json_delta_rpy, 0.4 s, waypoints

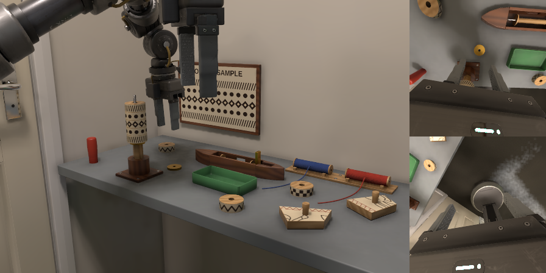R 452 61 300, 0 0 -100, 0 -100 0, 110. L 488 578 129, 6 3 -100, 45 -89 0, 54. Base. Camera 330 -473 366, 23 94 -25, 97 -24 -2

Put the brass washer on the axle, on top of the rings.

{"right": {"position": {"x": 0.2, "y": 0.2, "z": -0.2}, "rotation": {"roll": 0.0, "pitch": 0.1, "yaw": 0.0}}, "left": {"position": {"x": 12.5, "y": 0.7, "z": -43.3}, "rotation": {"roll": -1.8, "pitch": 2.9, "yaw": -0.1}, "grip": 0.48}}
